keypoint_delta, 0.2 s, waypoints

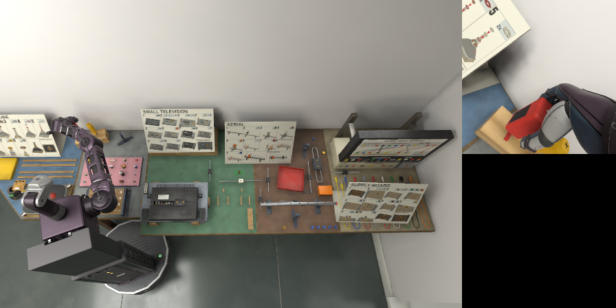R -926 1513 899, 8 100 2, -29 0 96, 62, tips 12 1 104, 18 77 106, 3 77 105, -10 77 102, -23 76 91. Base. Camera 2472, 1 90 43, 100 -1 0

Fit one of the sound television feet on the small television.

R500494500498500504501500496t500500500m500500500r500500500l500500500 B500500500
